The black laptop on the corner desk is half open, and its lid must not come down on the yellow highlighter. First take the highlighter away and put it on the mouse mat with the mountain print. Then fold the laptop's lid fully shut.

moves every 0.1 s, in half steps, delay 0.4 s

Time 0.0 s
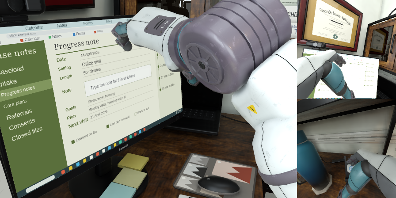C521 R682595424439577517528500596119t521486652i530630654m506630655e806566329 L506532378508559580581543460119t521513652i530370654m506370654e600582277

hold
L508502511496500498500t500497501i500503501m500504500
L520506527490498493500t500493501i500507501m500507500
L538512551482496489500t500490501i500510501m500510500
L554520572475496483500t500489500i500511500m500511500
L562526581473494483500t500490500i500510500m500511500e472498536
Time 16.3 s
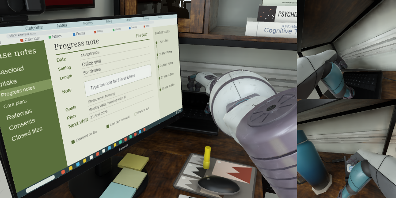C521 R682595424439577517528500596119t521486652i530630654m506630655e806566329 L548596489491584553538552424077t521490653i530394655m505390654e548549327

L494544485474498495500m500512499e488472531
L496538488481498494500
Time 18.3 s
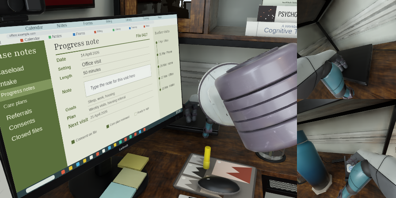C521 R682595424439577518528500596119t521486652i530630654m506630655e806566329 L546616480495598521540521411074t521490653i530394655m506397653e541537336

Lm500493504
Lm500492504
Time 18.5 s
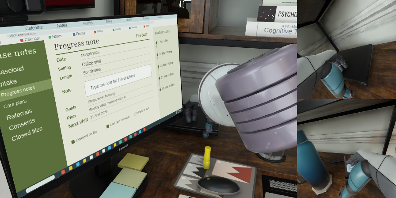C521 R682595424439577518528500596119t521486652i530630654m506630655e806566329 L546616480495598522540522411074t521490653i530394655m506397653e541537336

hold
L498518497494502495500t500504500i500497500m500487504
L500496490498502494500t500507500i500493500m499482504
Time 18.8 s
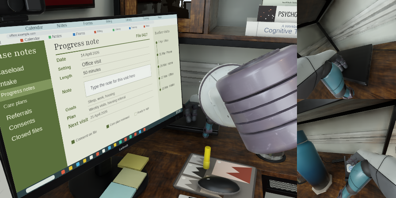C521 R682595424439577518528500596119t521486652i530630654m506630655e806566329 L546616480494597522540522411074t521490653i530394655m506397653e541538336

L499470481504500495500t500510500i500490500m499478502
L501436472512500499500t500511500i500489500m500483499e478476449
L508418457518500501500t500509500i500492500m500497498e477474432
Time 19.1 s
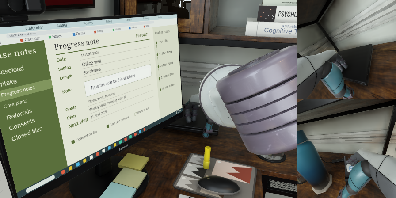C521 R682595424439577518528500596119t521486652i530630654m506630655e806566329 L546616480494597522540522411074t521490653i530394655m506397653e541538336

L512424446521500502500i500495500m501504498
L512436442521500502500m500507499
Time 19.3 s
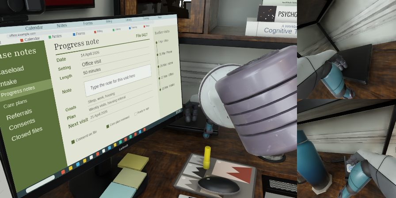C521 R682595424439577517528500596119t521486652i530630654m506630655e806566329 L546615479495597522540522411084t521493654i530391655m506386657e541537334

L509448441521500502500
L508458444520500500500
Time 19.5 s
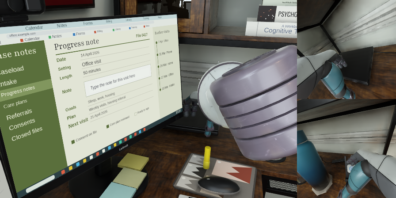C521 R682594425439577517528500596119t521486652i530630654m506630655e806566330 L545609477495596526540526412100t521500654i530384655m505374657e538535329

L509468451518502501500
L506480468511502502500
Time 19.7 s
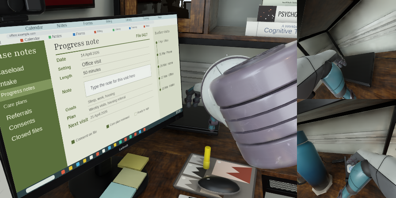C521 R682594424439577518528500596119t521486652i530630654m506630655e806566330 L547600472494594534540534415107t521504654i530380655m505375655e537533320

L504494485506500501500
L502502499
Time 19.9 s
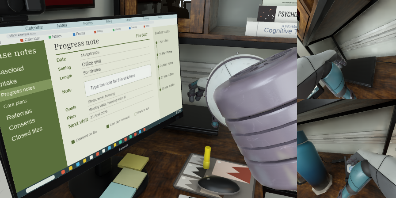C521 R682594425439577518528500596119t521486652i530630654m506630655e806566329 L548593466493591541540541418106t521505654i530379655m506378655e536533311

hold
L500504500
